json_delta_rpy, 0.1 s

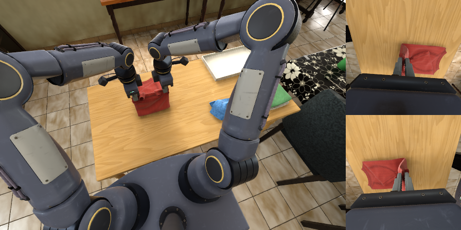R 466 -133 163, 0 0 -100, -100 0 0, 8. L 466 4 163, 0 0 -100, 100 0 0, 8. Base. Camera 34 -22 725, 45 -16 -88, -33 -94 0

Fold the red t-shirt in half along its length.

{"right": {"position": {"x": 8.1, "y": -0.7, "z": -8.4}, "grip": 0.06}, "left": {"position": {"x": 8.9, "y": -0.1, "z": -8.6}, "grip": 0.05}}
